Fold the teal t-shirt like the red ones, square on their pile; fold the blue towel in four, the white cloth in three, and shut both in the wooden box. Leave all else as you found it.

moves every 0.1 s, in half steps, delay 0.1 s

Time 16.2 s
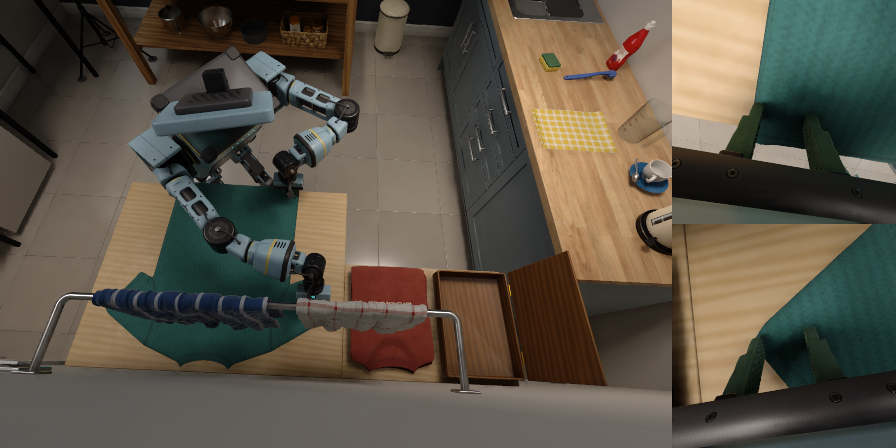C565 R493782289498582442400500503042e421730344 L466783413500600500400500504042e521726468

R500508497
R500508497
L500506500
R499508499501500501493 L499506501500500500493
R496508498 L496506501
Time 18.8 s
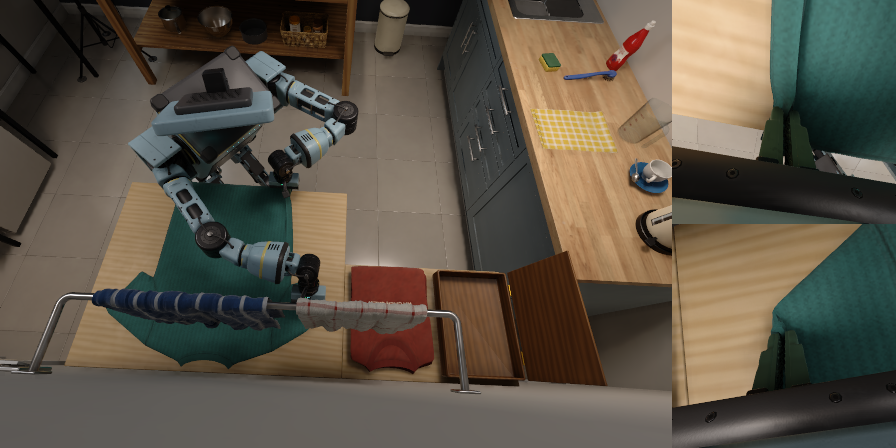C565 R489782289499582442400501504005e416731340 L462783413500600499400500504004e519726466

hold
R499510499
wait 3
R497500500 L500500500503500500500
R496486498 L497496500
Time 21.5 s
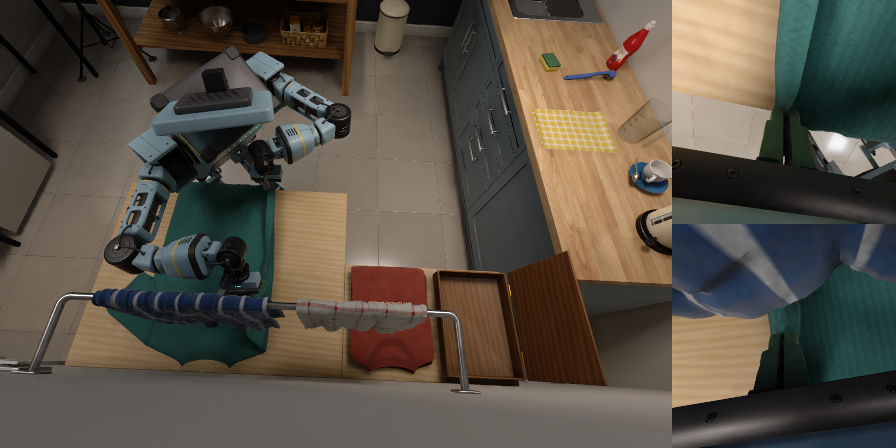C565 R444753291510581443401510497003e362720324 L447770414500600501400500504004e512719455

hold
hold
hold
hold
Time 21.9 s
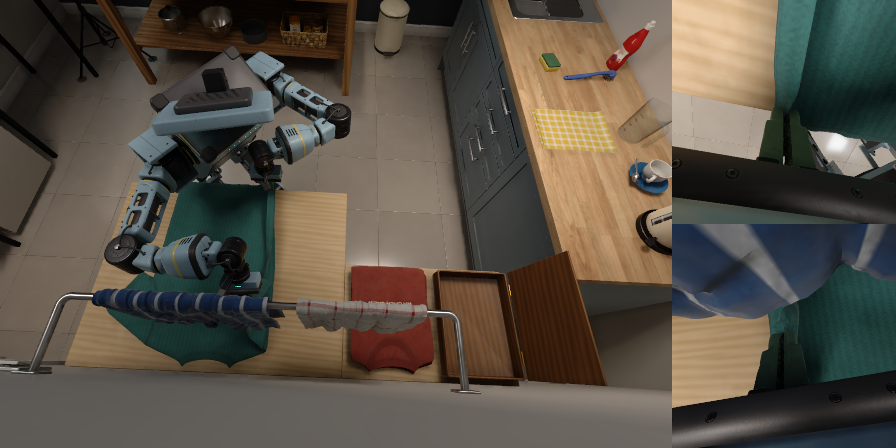C565 R444753291510581443401510497003e362720324 L447770414500600501400500504004e512719455

hold
hold
hold
hold
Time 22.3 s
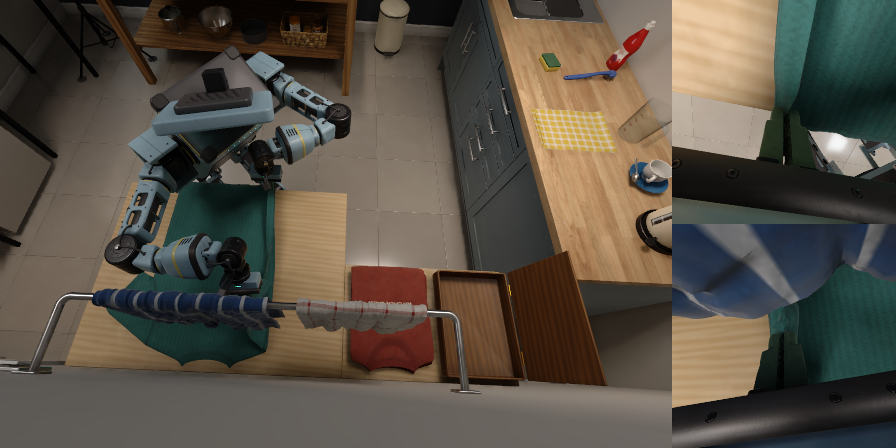C565 R444753291510581443401510497003e362720324 L447770414500600501400500504004e512719455

hold
R479496500500498497500 L493498501
R456494502500496494500 L487496501
R436498504500494492500 L479496500
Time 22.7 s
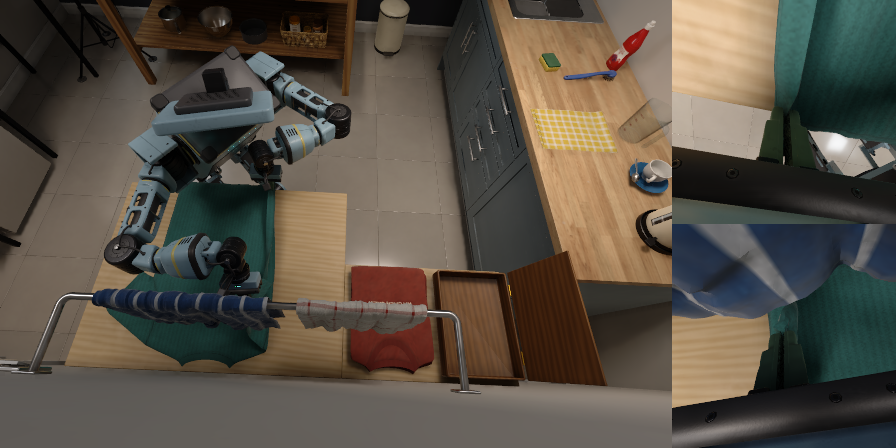C565 R444753291510581443401510496003e360720324 L447770414500600501400500504004e512719455

R428506504500494492500 L474500502
R421514502500494492500 L474504502
R419518503500494492500 L474506502
R423522505500492492500 L473508500
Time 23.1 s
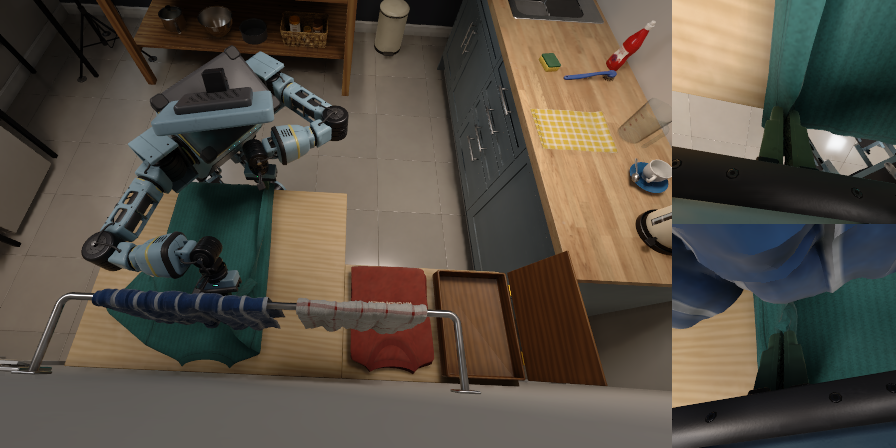C565 R427754292518580443402517492003e342722328 L441770414500600500400500504004e509718451

R428528504501492489500 L474510502
R435532502501492489500 L477512502
R440536503501492489500 L480512502
R448540502499492487500 L484514501
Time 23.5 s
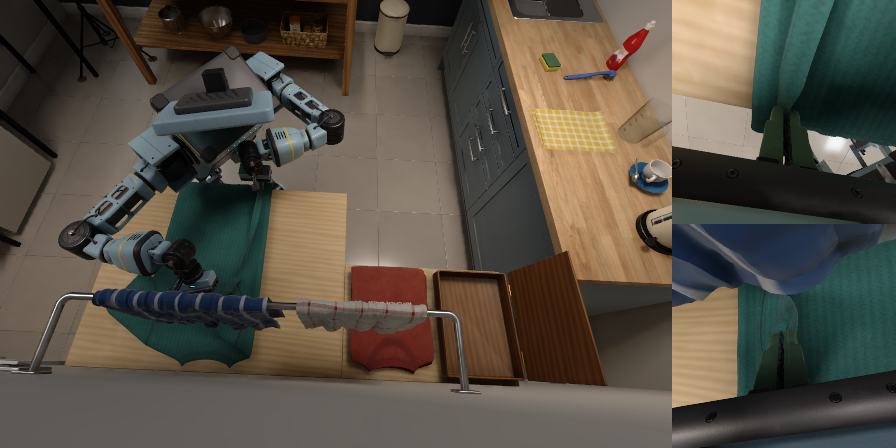C565 R411760292528578444404524487003e321724337 L436772414500600500400500504004e506719448

R455542501499492487500e437506549 L486516499
R464544503499490487500e451510544 L489518499e493504493
R472544501501490486500 L490518501e495502494
R480540502499492487500 L493514501
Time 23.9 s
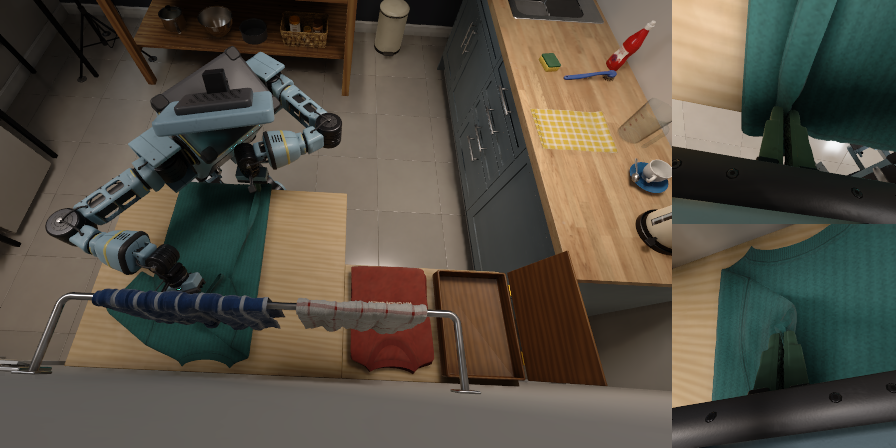C565 R402769293538575446408533480003e308725348 L433775414500600501400500504004e504721445

R487536501499494490500 L496514501
R496528501500494492500 L499510499
R499520501 L500508500
R500510500500498497500
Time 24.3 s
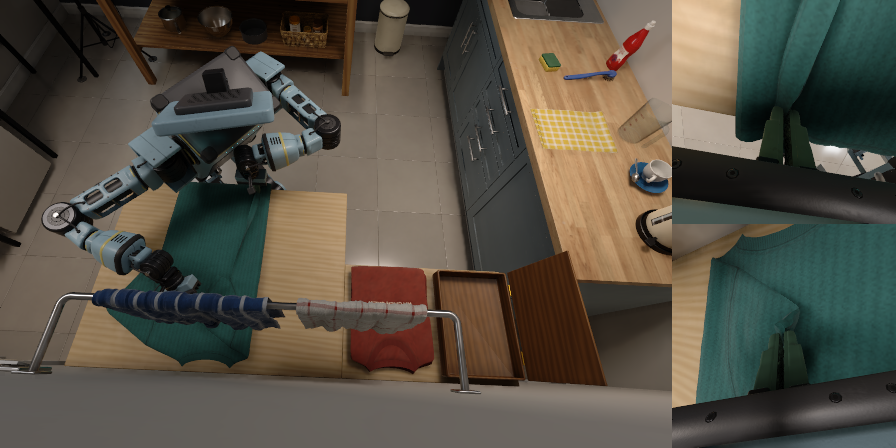C565 R399777293547572448412540475003e303726353 L432778414500600500400500504004e503722444

hold
R499500499
hold
hold
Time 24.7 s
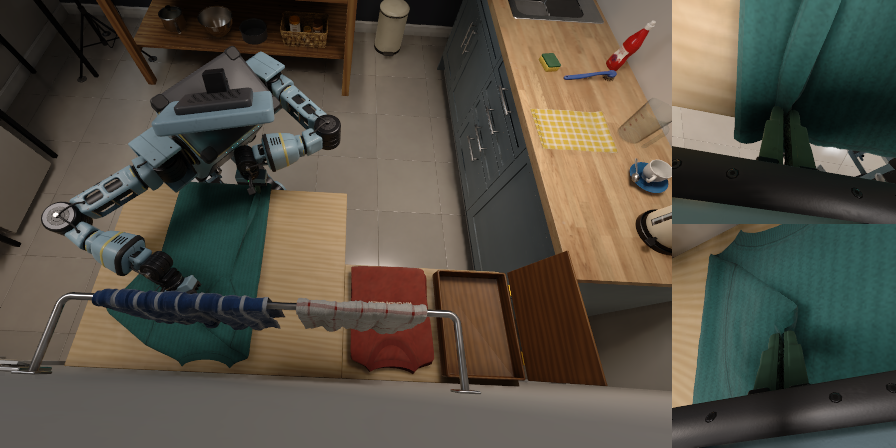C565 R399778293548571449413541475003e303726353 L432779414500600500400500504004e503722445

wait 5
R496498501500500500510 L497500500500500500510
R490496501500500500515 L492500500500500500514
R487494501 L489500499
R487494501500500500509 L490500501500500500509
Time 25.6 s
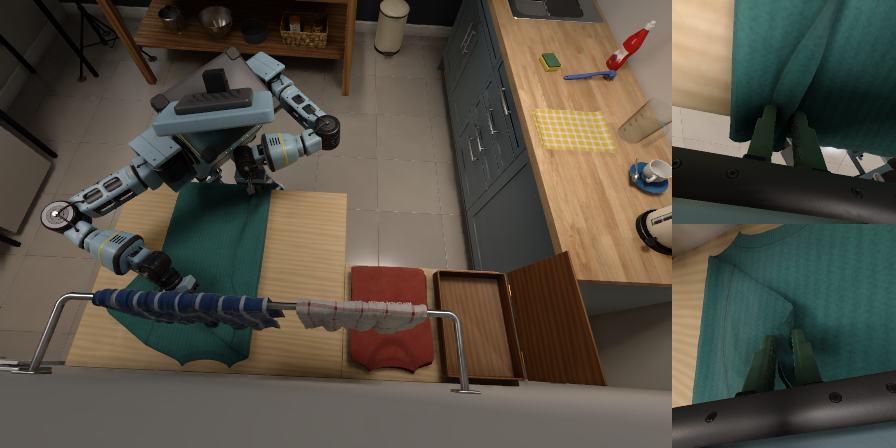C565 R397777293548571449412541475018e302725354 L431779414500600500400500504018e503722444

R487494501 L492500500
R487494501500500500509 L492500500500500500509
R487494501 L490500501
R489496499 L490500501
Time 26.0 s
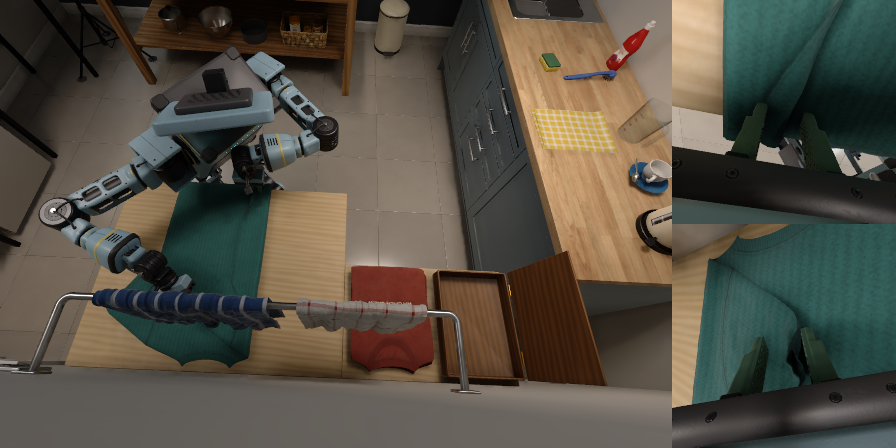C565 R395776293548571449412541475036e301725356 L429779414500600501400500504036e501722443

R492498500
hold
hold
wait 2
R500500500500502506500 L490502501498500504497
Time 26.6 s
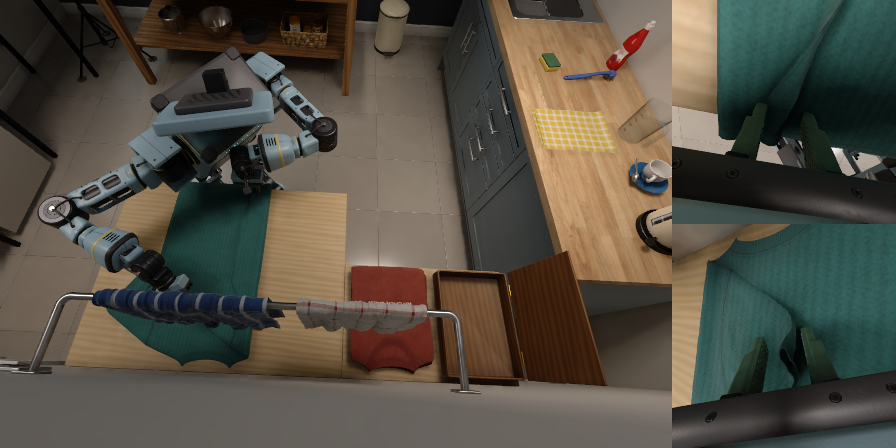C565 R393775293548571449412541475036e300725357 L428779414500600500400500504036e500722442

R497502500501506510500 L480502499500500508495
R493502501501510513500 L476502497499500511500
R490502501501512516500 L475502496499500511497
R489504502499512517500 L475500496499500511500
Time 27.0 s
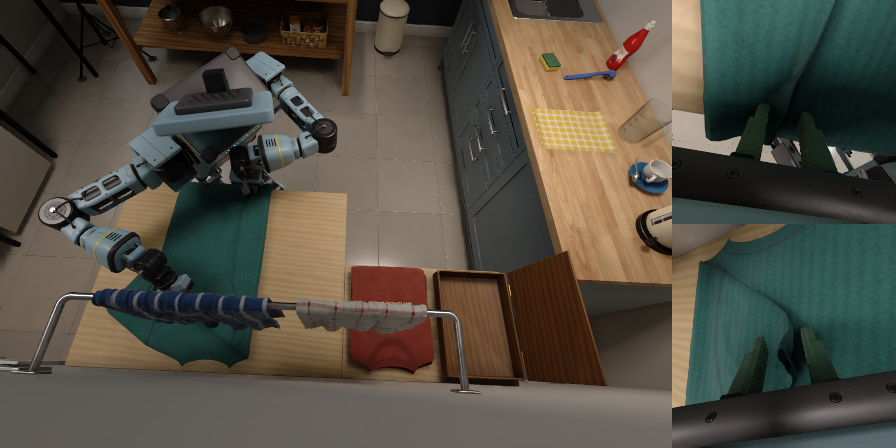C565 R392776294542574447409536479036e301725356 L424779414495600500400495504031e500724442

R484506503499514520500 L476498495499500514496
R480504502499514520500 L478498493501500516500
R477504502500514521500 L479498492501500516497
R470508503502514520500 L479498492501500516500
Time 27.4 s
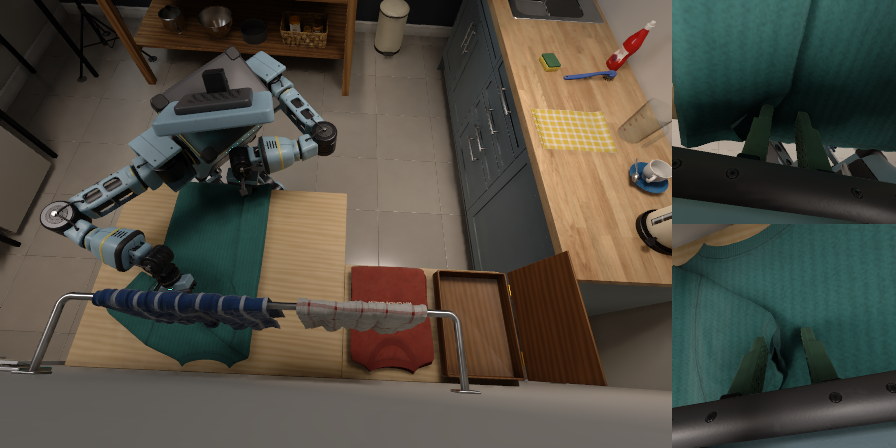C565 R389776294526578444403523487036e304724352 L419779413485599500401485504024e500728441

R463508504501514518500 L479498492499500514497
R457504504501512518500 L479496492501500513500
R454500506501512518500 L481496493501500513500
R454496506501510516500 L482496495499500511500
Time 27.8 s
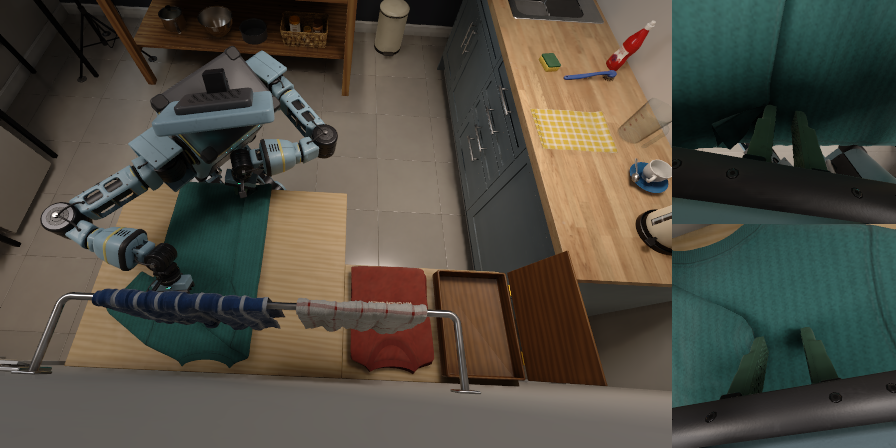C565 R381778295508581442400508497036e305724351 L415778411475597501403475504018e500732442

R457492506499508511500 L486498496500500508500
R473494506500506506500e489502512
Re496506504 L499500499501500501497
hold
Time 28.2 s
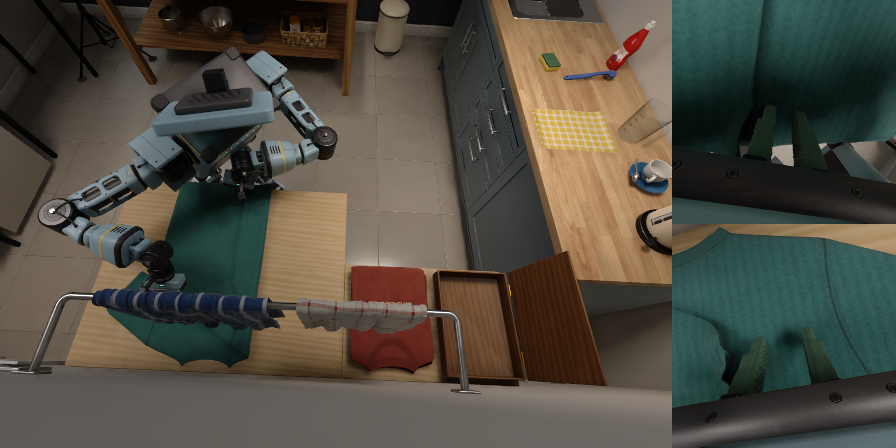C565 R373776296498581442400500504036e302723354 L412778411469595501405469504018e499734442

R501500499
hold
hold
R503492503504494502500 L506492492497494497500
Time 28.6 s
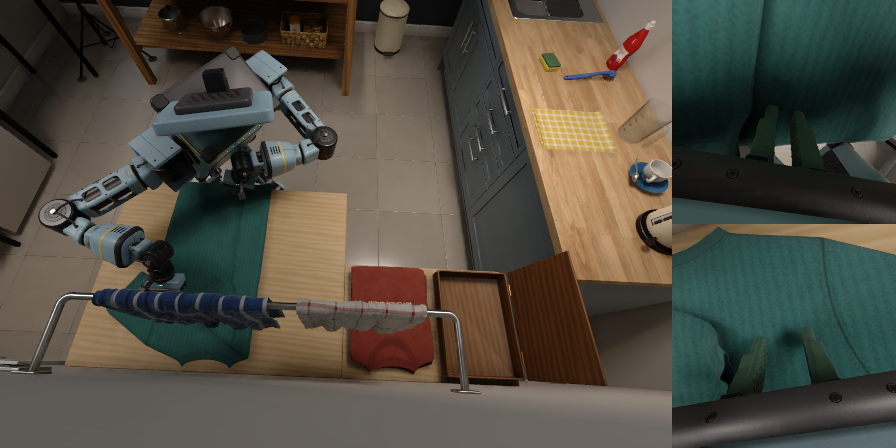C565 R373777296498582442400500504036e302724354 L412778410469595501405469504015e499734442

R505482509507488502500 L512486484497490494504
R509476513508486500500 L518482478499486493500
R511476515508486500500 L521480478499484493503
R513474515510484502500 L524478476498484491500
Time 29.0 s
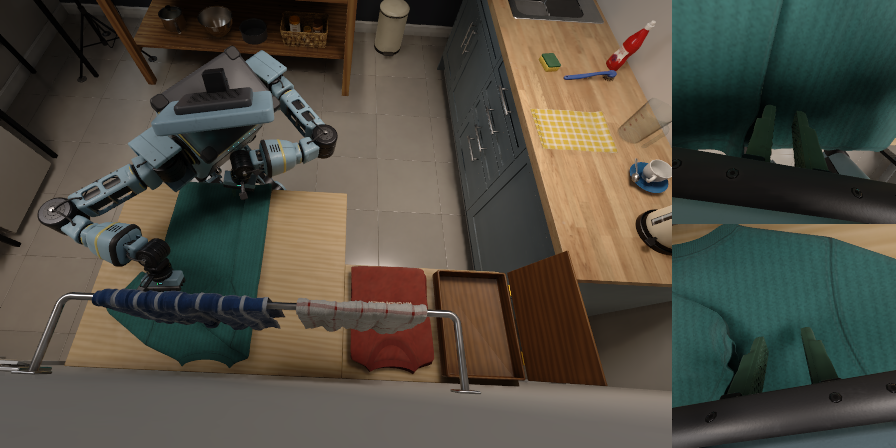C565 R374773298502584446400499495036e302724355 L415775407473596497404473496022e499731441

R516474518511482503503 L527478473496482490500
R522474521513480502500 L530478473496482490500
R523474522513480502500 L534478475496480490505e503462503
R526478525513480502500 L536480478496478490500e505464506
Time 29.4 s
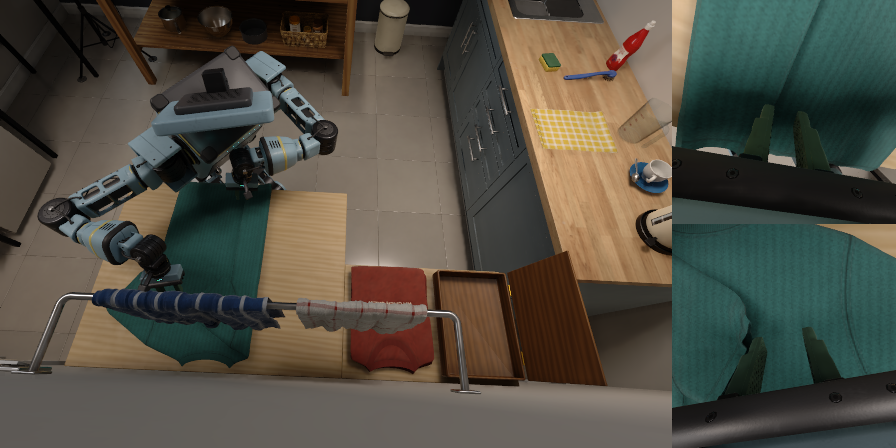C565 R378767302507589455402499481039e302723354 L421770401480598492403479484027e500726441

R528482528513478502500 L539482481495478488500
R531488531513476502500 L542486484498478489500
R534494534511476503500 L544488489499476490500
R542496537510474505500 L549490491498474491500
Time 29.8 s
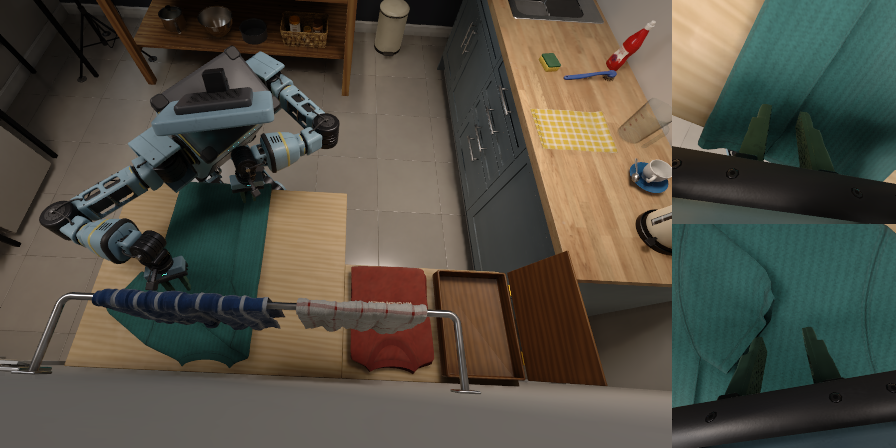C565 R384764309513593465406499465039e305723351 L429767397490599487406487468027e501719443

R550498541508472506500 L550490493498472491503
R559500544508472506500 L553490493498472491500
R566500546508472506500 L556492493499472490500
R574500552507470507500 L561492493500470492500
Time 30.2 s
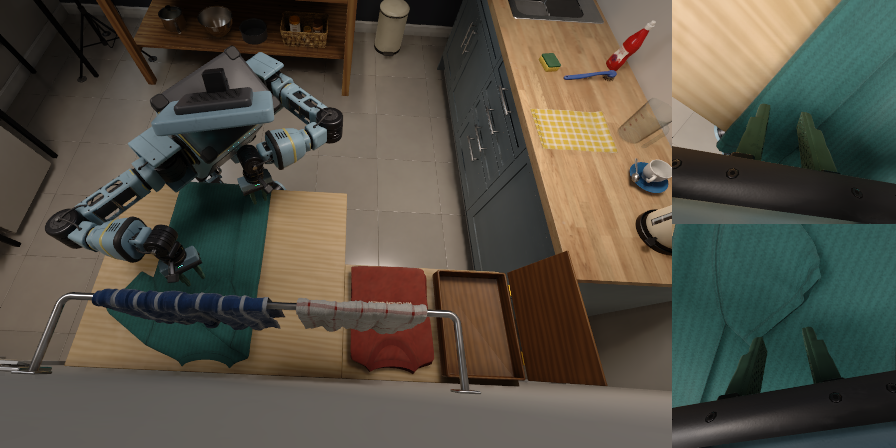C565 R394763316515595472414499449039e311723345 L439765396498599484413491452030e505716447

R578498553507470507500 L565492495499470493500
R582498558508470506500 L570492496498470491500
R581500559508470506500e587500453 L569492499499472490504e517478528
R581500562508470506500e593494459 L572492499499470490500e516482529
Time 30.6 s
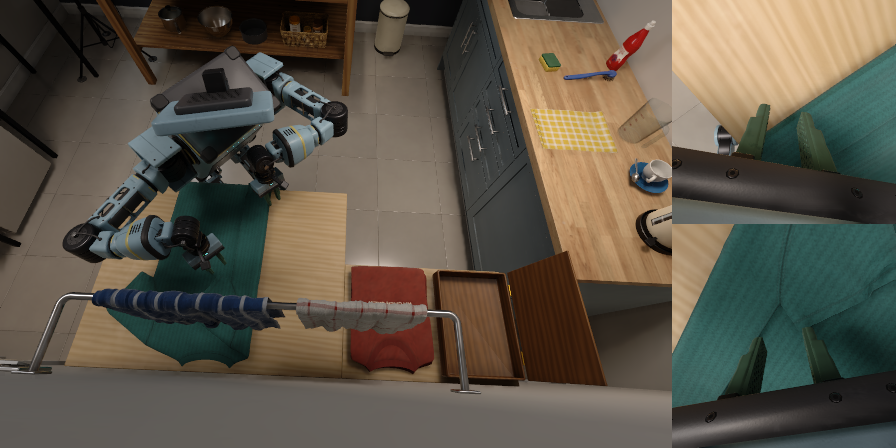C565 R413763330515597482430498429039e327724334 L454763394509598484427496432030e509713452

R581498562508468506500 L575490499499470490500e520488528
R576500563508468506500 L578492502499470490500e520488531
R569502564508470506500 L581494503498470491500
R562502565505472506500 L582496504499470490500
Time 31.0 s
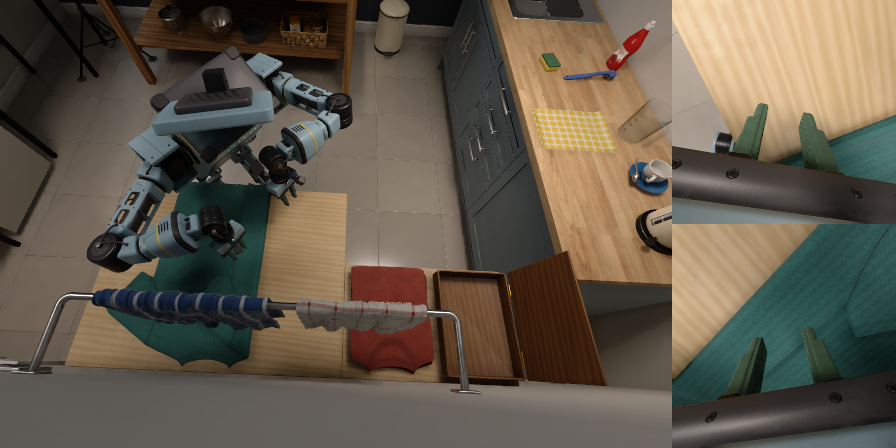C565 R430763343513599491448499414039e348722326 L471761395519597487444500417034e513709458

R559496565503472506500 L585490504499470490500
R553500568503472506500 L587494507499472490503
R550502568501472504500e586494503 L587496507498472491500
R548502570501472504500e586488508 L586496508498472491500
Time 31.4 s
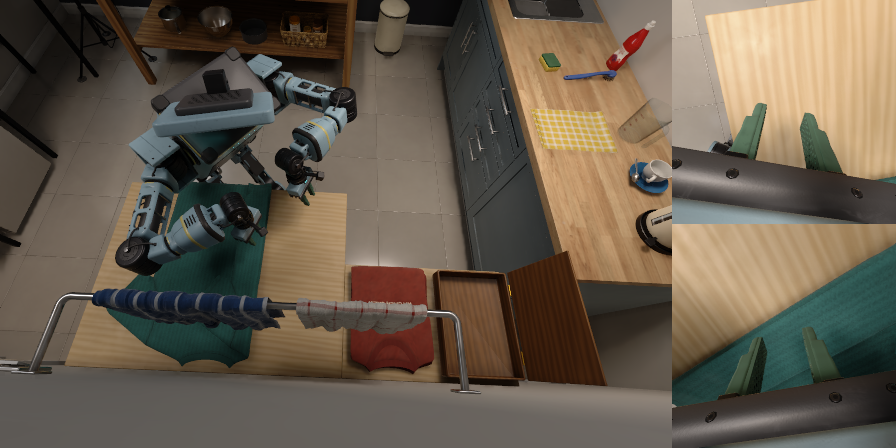C565 R442763357510599496467500405039e368723324 L489759396528595491464502407037e517709464

R545500570501474504500 L587496510499472490500
R543500571501476504500 L587496510500474492500
R542502573501476504500 L587496510499474493500
R539502570501476504500 L584498513498474491503e509496522
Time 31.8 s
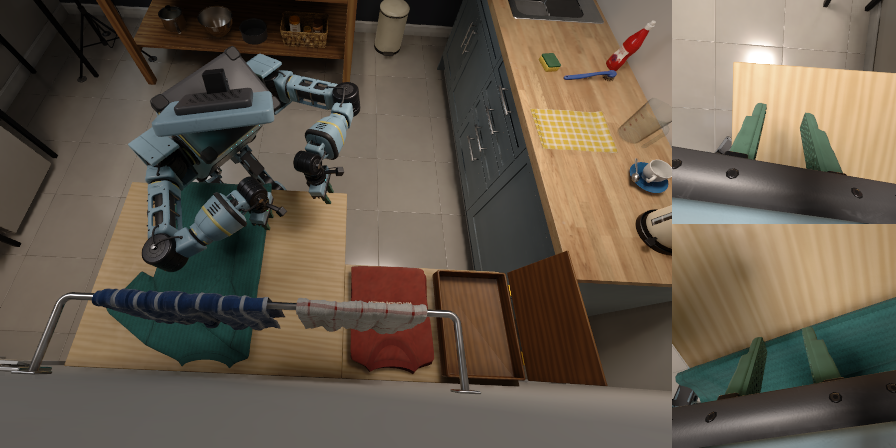C565 R452763373507600498486499401039e387721326 L508758397535593497483503401037e520709470

R536502570500476503503 L586498514498474491500e508494520
R534502567500478503500 L583498511499476493500
R529502565501480504500 L580498511499478493500
R528500564501480504500 L577498514499480493500
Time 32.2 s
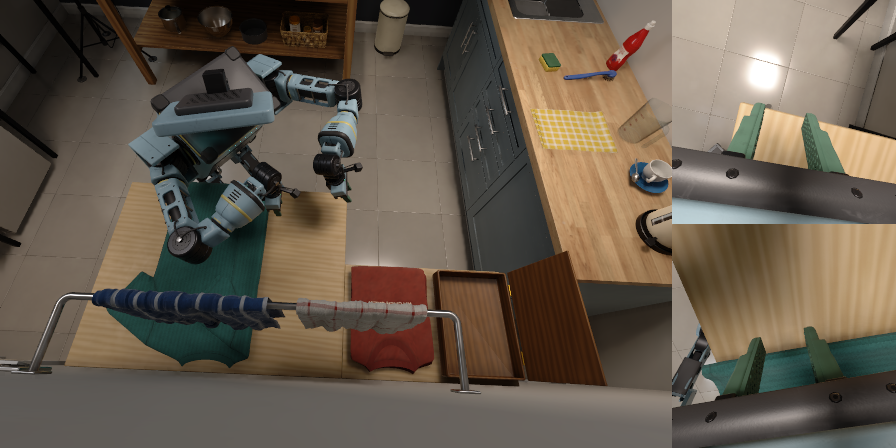C565 R459764388504600499503499400042e403721332 L526758400540591503502502400040e521708474

R525502564500480503500 L573500515499482493500
R523502558500482503500e551492535 L570500512499482493500
R521502553501484501500 L566500510500482494500
R517500549501486501500 L560498510499484496500
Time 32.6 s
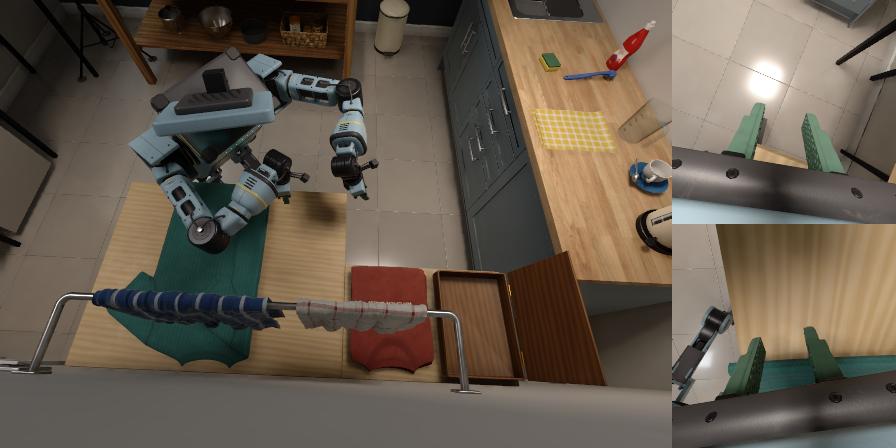C565 R465764400501600500517499402042e416720340 L542758403544589508517501401040e522709476

R514502542503488503500 L550500511499488496500
R509500527501492501500 L531500507499492496500
L510500502
hold
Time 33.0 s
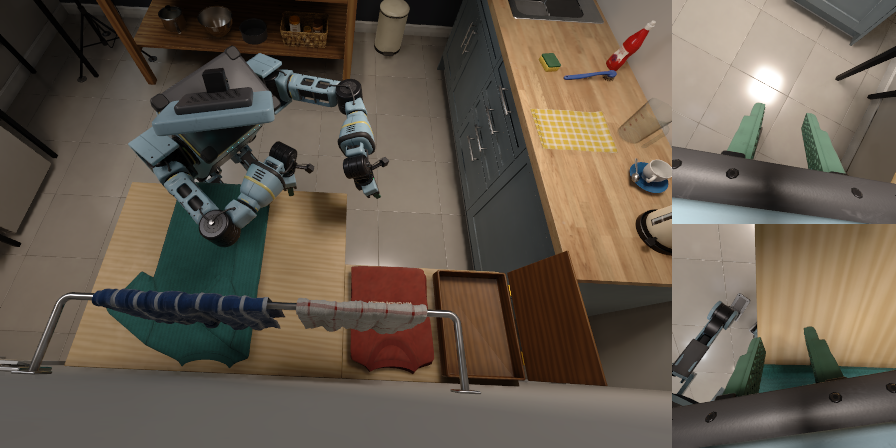C565 R467764408500600501525501403042e423720346 L551758404545588511525500403040e523710476

hold
hold
B500501497
B500502492
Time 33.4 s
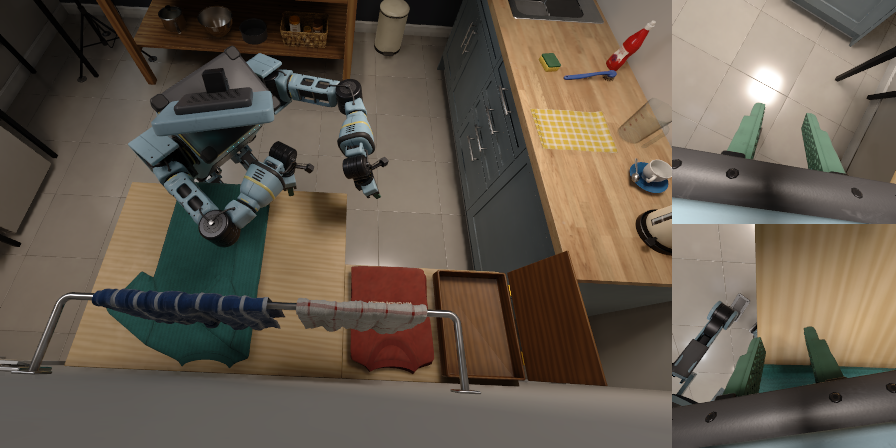C565 R467764408500600501525501403042e423720346 L551758404546588511524500403040e523710476

B500503485
B500504479
B500505474
B500507468
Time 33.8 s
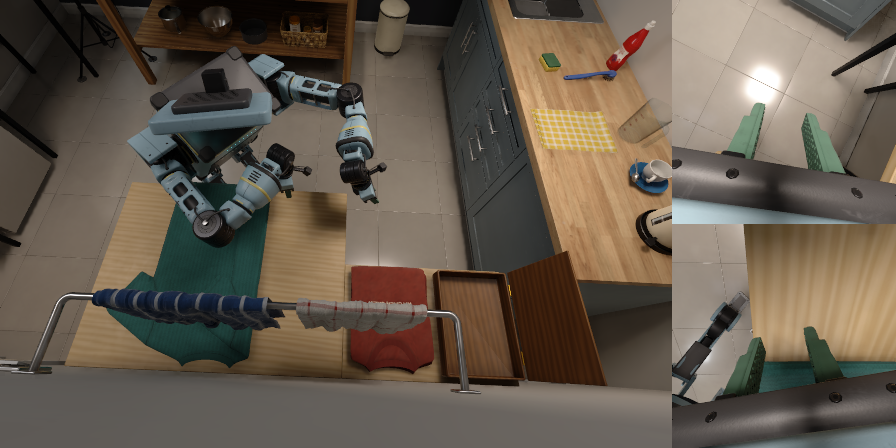C565 R465764405500600501520501402042e419720346 L548757397546588509519500402040e523710471

B500508462
B500509457
B501510452
B501511447
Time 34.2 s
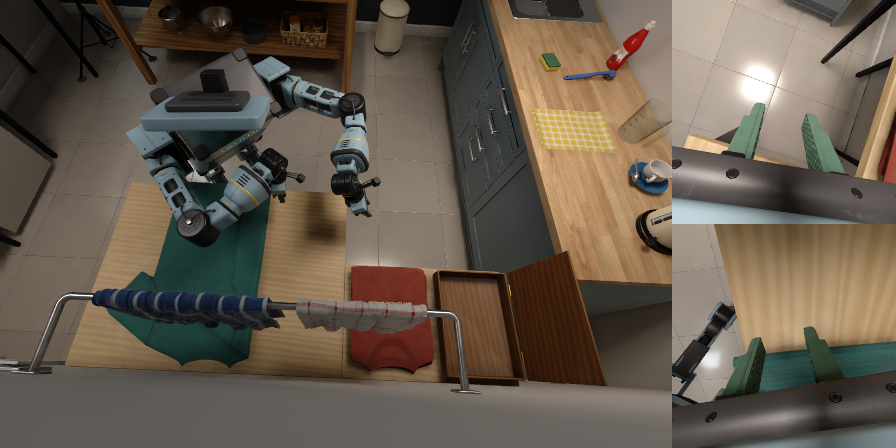C565 R459764400500600501508501400042e407720346 L541757382547588503508500400040e525710459

B501512442
B500512438
R500500500 B500513434
B501514430
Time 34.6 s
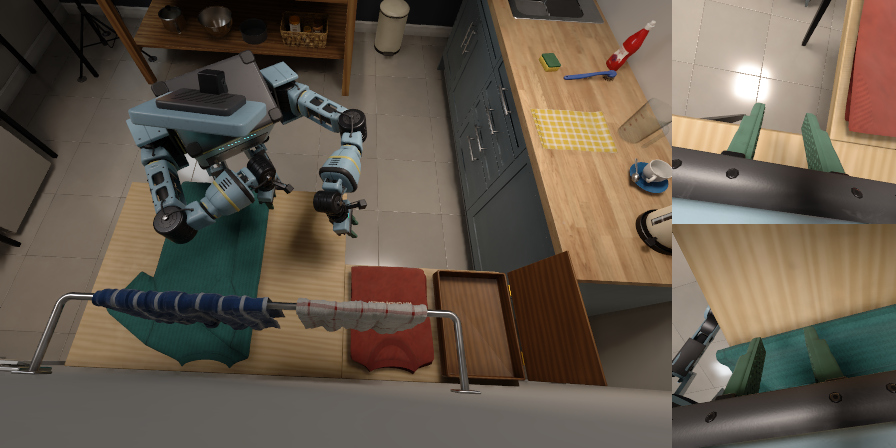C565 R450764392500600501490501400042e389720348 L527758360547588495490500400040e525710440

B501515426
B501516423
B501516422
B501517418
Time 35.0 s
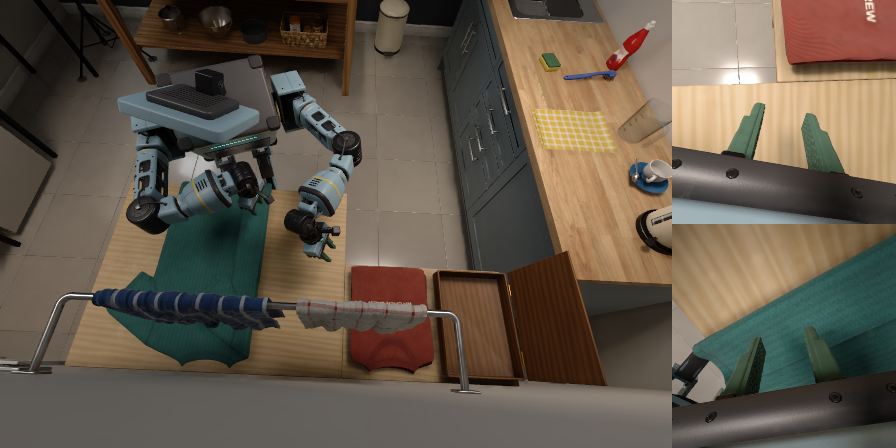C565 R436764386501600501468501405042e368720356 L504758338544588485468500405040e520710416

B501517416
B502517415
B502517414
B501518414
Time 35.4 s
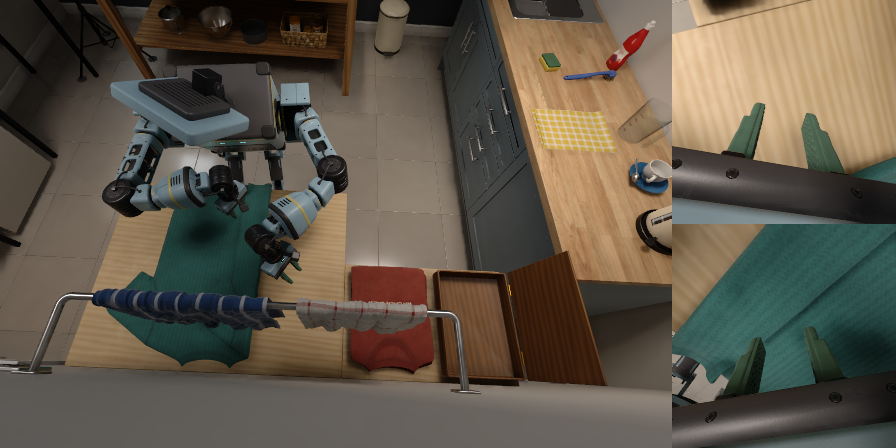C565 R419764382501600500446501416042e346720370 L473757318539588474446500416040e508710391

B501518414
B501518413
B501517415
B501517416
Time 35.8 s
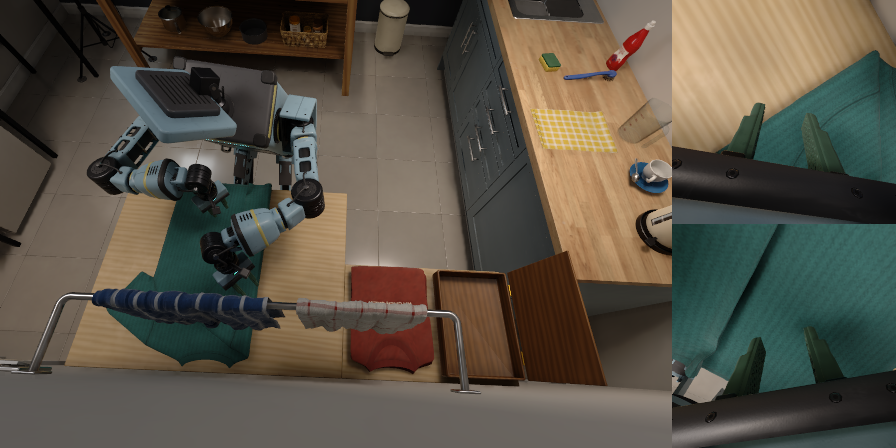C565 R404764383501600500428501431042e328720391 L442757309532588466428500431040e490710368

B502516417
B501516420
B501516421
B501516425
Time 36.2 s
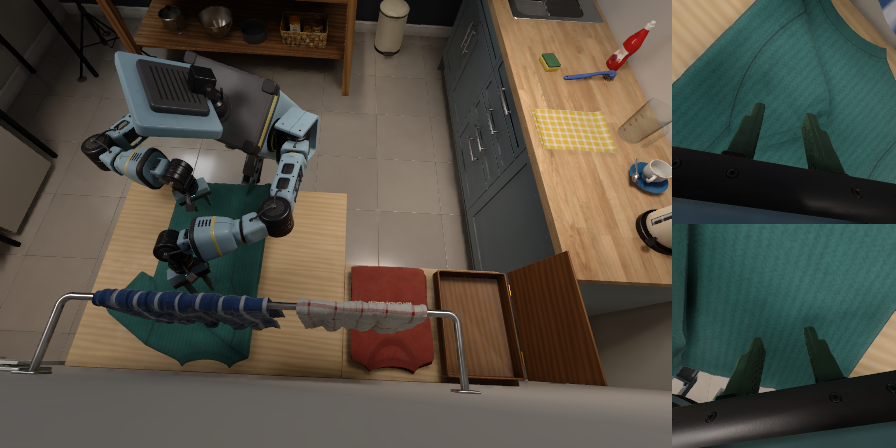C565 R385764388501600500412501453042e315720414 L401758306522588458412500453040e467710352

B501515427
B501514430
B501513434
B501512439
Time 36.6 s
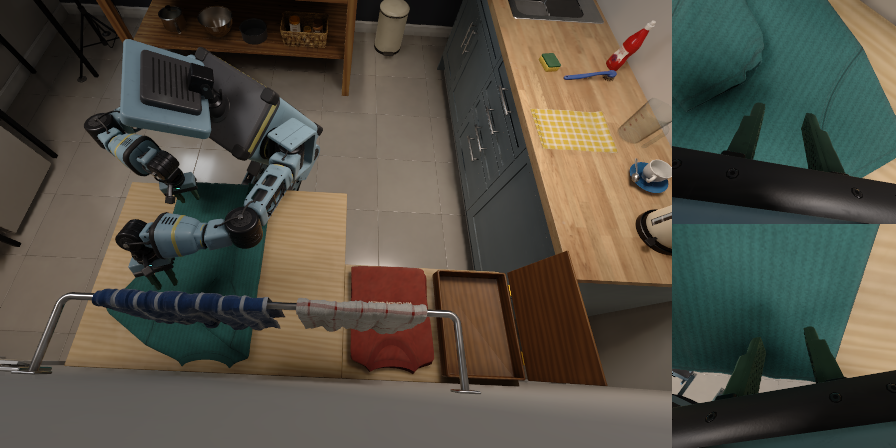C565 R372764396501600500404501473042e310720437 L370758312512588455404500473040e444710343

B500512443
B500511448
B500510452
B500508459
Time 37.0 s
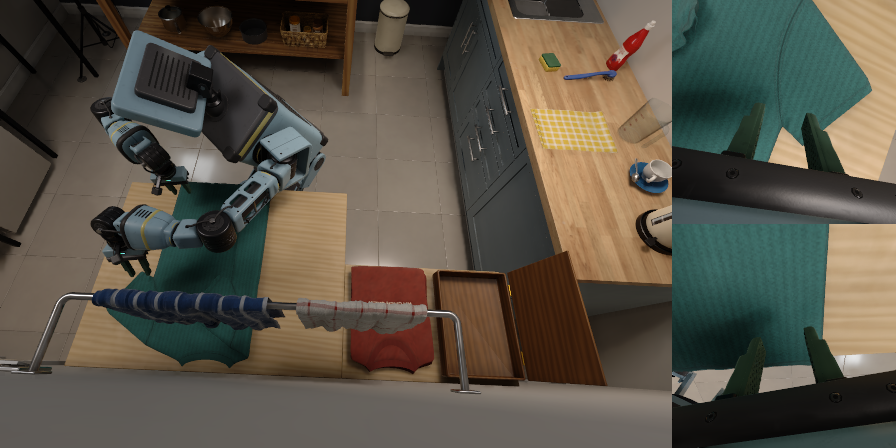C565 R364764404501600500401501490042e309720455 L348757322504588453401500490040e425710339

B500507464
B501506469
B501505474
B500504481
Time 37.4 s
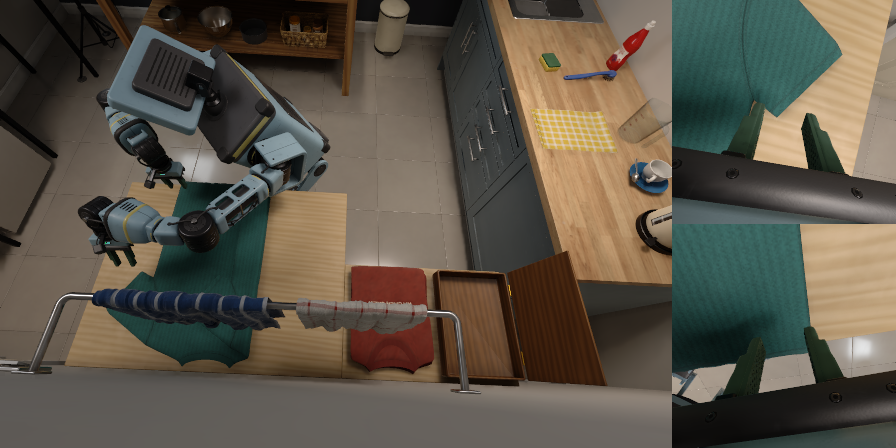C565 R359764409501600500400501500042e310720467 L335757329499588453400500501040e412710339

B499503487
B500502493
hold
hold
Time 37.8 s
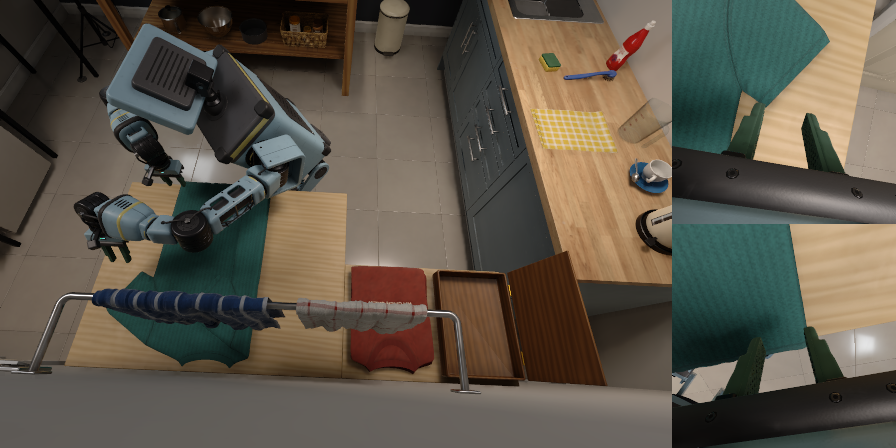C565 R358764411501600500400501504042e311720471 L331757332498588453400500504040e407710339

hold
hold
R503504506 L495502483
R502510511 L490504466497500500500
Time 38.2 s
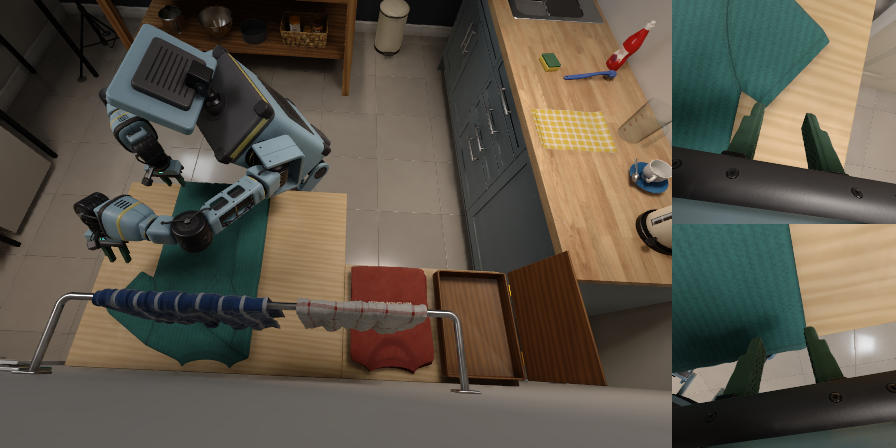C565 R358764411501600500400501504042e311720471 L331757332498588453400500504040e407710339

R502514514 L488510454494500500500
R503516516 L487512450494500500500
R505518517 L486516445494500500500
R505520517 L487520444494500500500
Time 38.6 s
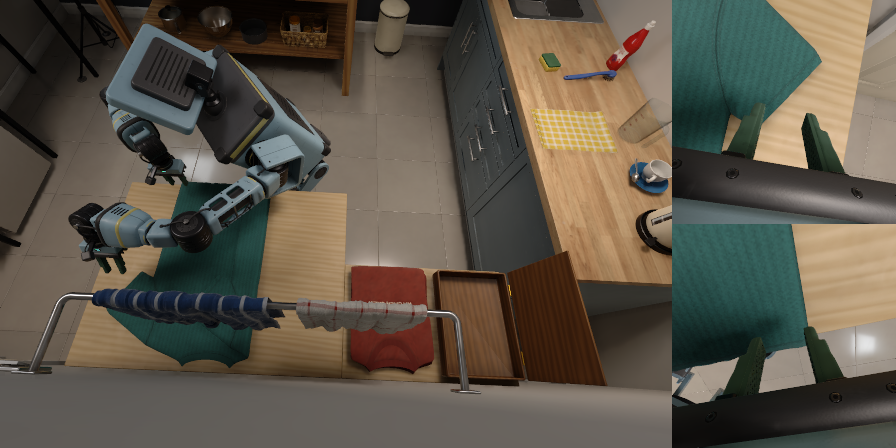C565 R359767414501600500400501504042e310722473 L328759321498587450400500504040e406712339

R505522514 L486526445494500500500
R504524513 L487530447493500501500
R504526510 L491534449493500501500
R503526506 L492534453493500501500
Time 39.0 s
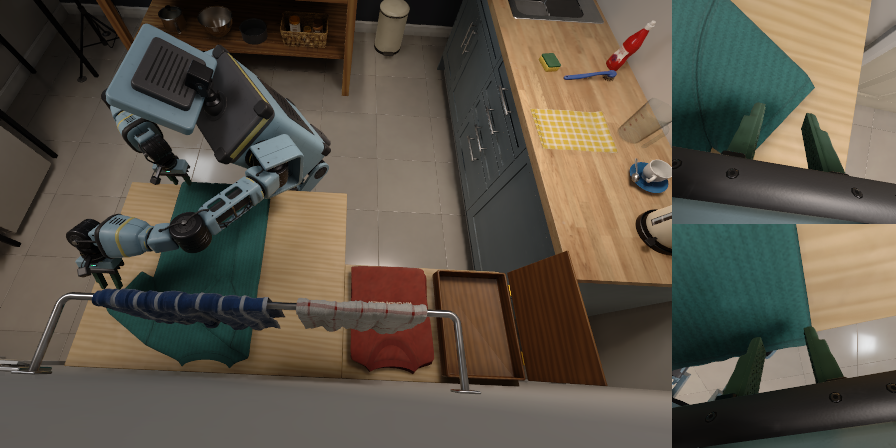C565 R359772417501600500400501504042e309725475 L325765310498584446400500503040e404716341

R500524503 L492534459494500500500
R499522501 L495536462494500500500
R500522500 L499538469e494516505
R501522499 L500538476
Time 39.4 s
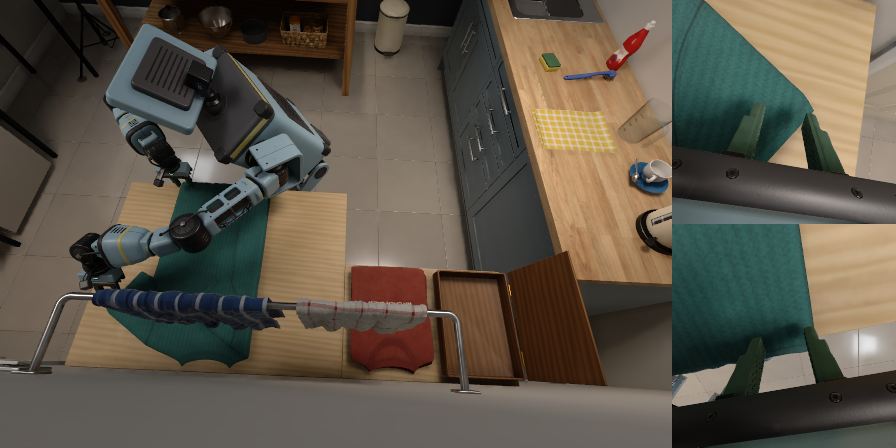C565 R360777418501600500400501504042e309728475 L324772302498583444400500503040e401721342

R500520500 L499534482
R500516500 L501532486
L500518492
R500502500
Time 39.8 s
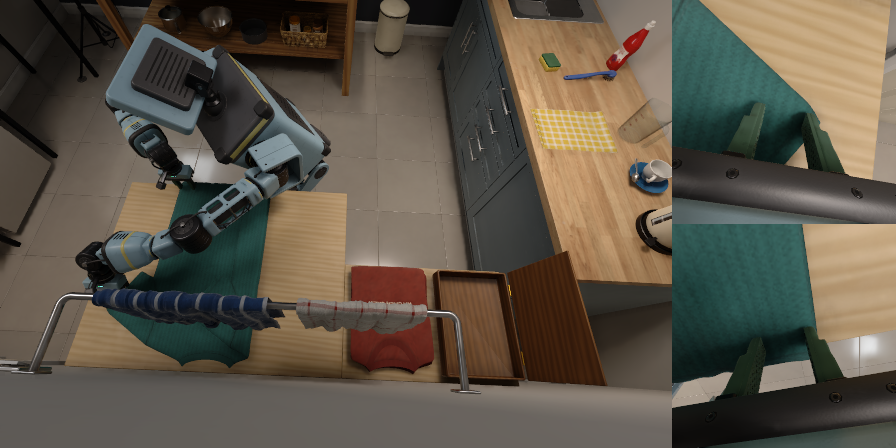C565 R360781418501600500400501504042e309730475 L324780297498582443400500503040e400725343

L500500500499500501503
L500500500499500501503
L500500500500500500500
L500500500500500500497
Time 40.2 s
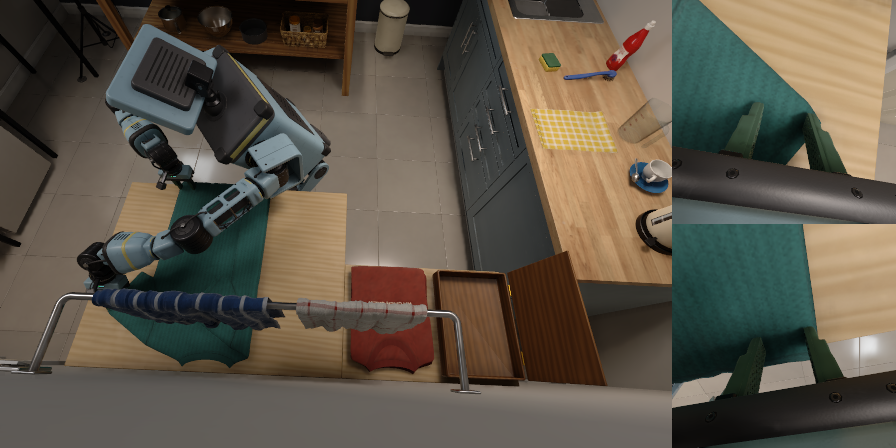C565 R360781418501600500400501504042e309731475 L324780297498582443400500503043e400726343

hold
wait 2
R500502500 L499502499
R500504500
R500506500 L500504497
